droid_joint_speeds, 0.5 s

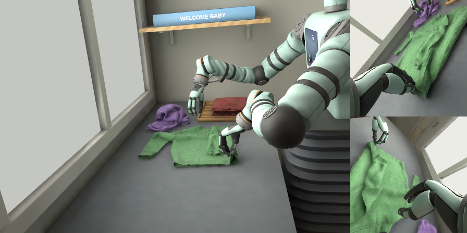R joints 39 35 -22 99 88 -92 5, 509 -139 878, 0 0 -100, 50 87 0, 23, tips 13 22 105, 17 57 105, 4 57 105. L joints 47 55 -74 135 44 -97 113, 365 131 824, 0 0 -100, -99 16 0, 0, tips 13 -38 105, 19 -46 105, 4 -46 106. Torso joints 251. Base. Camera 323 1092 1290, 21 -92 -32, -98 -19 -9

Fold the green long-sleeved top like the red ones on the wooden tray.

[0.00, 0.00, 0.00, 0.01, 0.00, 0.00, 0.01, 0.72, 0.000, 0.000, 0.000, 0.000, 0.000, 0.000, 0.000, 0.000, 0.000, -0.01, -0.05, 0.06, -0.15, 0.06, -0.07, 0.13, 0.99, 0.000, 0.000, 0.000, 0.000, 0.000, 0.000, 0.000, 0.000, 0.000, -0.002, 0.000, 0.000, 0.000]
